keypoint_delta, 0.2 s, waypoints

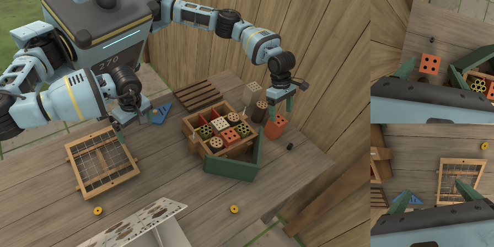R -150 651 503, 0 100 0, -69 0 -73, 110. L 398 712 640, 22 92 -33, -83 0 -55, 81. Base. Camera 1651, 2 77 63, 100 -2 0

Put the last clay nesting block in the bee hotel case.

R499500500501500500501500500 L503534502497501501498502500 B500500500
